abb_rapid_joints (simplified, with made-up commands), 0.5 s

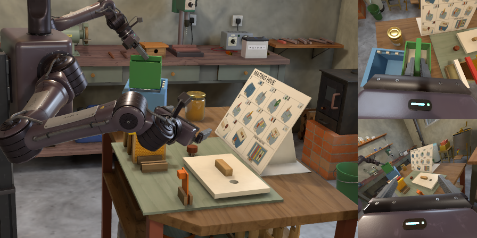R joints 116 134 -90 102 -65 59 -114, 323 -505 372, 76 63 -15, 56 -76 -34, 110. L joints 100 71 -80 70 -71 16 -114, 628 461 337, 59 -32 -74, -47 -88 0, 15. Torso joints 812. Base. Camera -299 -1601 792, 45 84 -31, 89 -46 5
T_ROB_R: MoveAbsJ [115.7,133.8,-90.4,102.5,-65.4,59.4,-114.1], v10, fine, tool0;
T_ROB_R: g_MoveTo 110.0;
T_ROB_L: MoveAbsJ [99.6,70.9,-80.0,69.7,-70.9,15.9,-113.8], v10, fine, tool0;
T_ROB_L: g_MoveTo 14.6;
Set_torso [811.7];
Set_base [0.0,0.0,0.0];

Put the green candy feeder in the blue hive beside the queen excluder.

T_ROB_R: MoveAbsJ [115.7,133.9,-90.4,102.4,-65.4,59.5,-114.2], v10, fine, tool0;
T_ROB_L: MoveAbsJ [99.2,71.2,-80.2,68.9,-70.9,16.7,-115.4], v20, fine, tool0;
T_ROB_L: g_MoveTo 0.0;
Set_base [0.0,-0.1,0.0];
